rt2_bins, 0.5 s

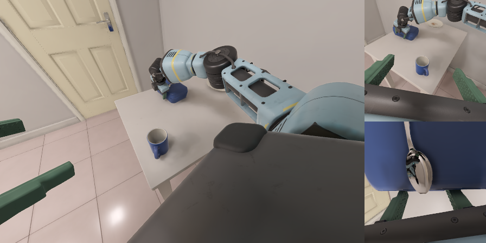R 741 -426 39, 36 -20 -91, -92 7 -38, 67. L 391 21 338, 27 -87 -42, -96 -24 -12, 110. Camera 194 -57 479, 47 -49 -74, -72 -70 0

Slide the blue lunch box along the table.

0 123 136 128 128 128 131 110 128 128 128 128 128 128 0
